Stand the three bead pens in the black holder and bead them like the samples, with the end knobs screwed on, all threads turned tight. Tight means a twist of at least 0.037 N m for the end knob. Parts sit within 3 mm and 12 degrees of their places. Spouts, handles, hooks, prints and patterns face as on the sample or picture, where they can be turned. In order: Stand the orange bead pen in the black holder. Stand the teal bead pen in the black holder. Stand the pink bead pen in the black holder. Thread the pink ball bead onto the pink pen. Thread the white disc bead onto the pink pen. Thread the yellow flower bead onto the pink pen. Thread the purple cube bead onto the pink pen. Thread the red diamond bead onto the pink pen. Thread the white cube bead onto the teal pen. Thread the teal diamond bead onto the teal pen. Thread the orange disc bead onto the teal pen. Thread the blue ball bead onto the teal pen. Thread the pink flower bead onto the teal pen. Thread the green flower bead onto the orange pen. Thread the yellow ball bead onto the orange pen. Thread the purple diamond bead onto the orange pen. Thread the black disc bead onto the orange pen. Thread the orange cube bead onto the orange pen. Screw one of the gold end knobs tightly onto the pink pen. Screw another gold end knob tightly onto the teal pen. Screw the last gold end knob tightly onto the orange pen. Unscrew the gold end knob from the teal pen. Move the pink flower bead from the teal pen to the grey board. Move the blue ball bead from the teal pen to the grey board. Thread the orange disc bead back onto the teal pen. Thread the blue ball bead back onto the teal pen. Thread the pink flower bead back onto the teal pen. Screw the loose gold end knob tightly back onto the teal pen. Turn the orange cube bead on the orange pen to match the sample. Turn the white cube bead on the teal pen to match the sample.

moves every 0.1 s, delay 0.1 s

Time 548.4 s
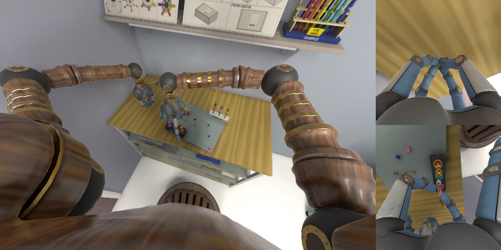C557 R481653361500600501402500480019t500480663i643500661m500519663r355500658e583569341 L425677411500600500598500478008t500513677i513500678m500486678r486500678e366567333

R519485510e513490498
R530502519i501500499e522503495
R537520523499500501500e526512493
R540531525
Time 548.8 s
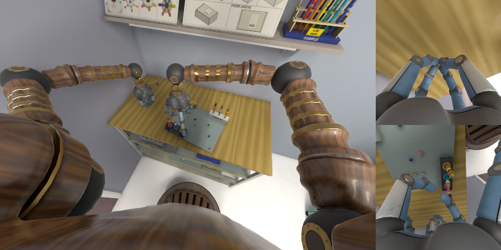C556 R492653368499600500402499479019t500480663i646500658m500519663r354500658e593568339 L425678411500600500598500478008t500513677i513500678m500486678r486500678e367568333

R540538525
R537541522
R533543519e512522493
R528543517e507520494 Lt499496498i495499497r504501498
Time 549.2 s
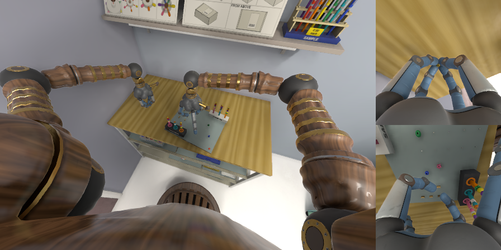C557 R508672379499600499402499479020t500480663i646500658m500519663r354500658e601578335 L425677411500600500598500478008t500513677i513500678m500486678r486500678e366568333

R520536511e502519496
R511526505
R504514501
hold
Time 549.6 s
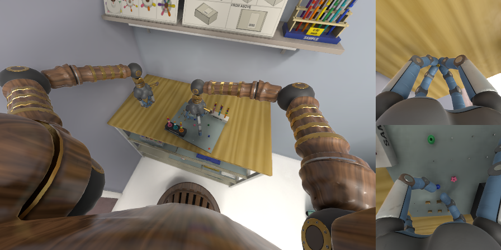C557 R514684383499600499402499479020t500480663i646500658m500519663r354500658e602584333 L425677411500600500598500478008t500513677i513500677m499486678r486501678e366567332

hold
hold
R500504499
R500509499500500499500
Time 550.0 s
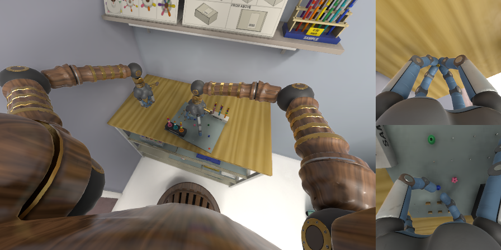C557 R514685383499600500402499480020t500480663i646500658m500519663r354500658e602584334 L425677411500600500598500478008t500513677i513500677m499486678r486501678e366567333

R500510498 Lt499496498i496501498m500506497r505500498
R500508498t500503500m500496499
R501505499t500505500m500494499
Rt500505500
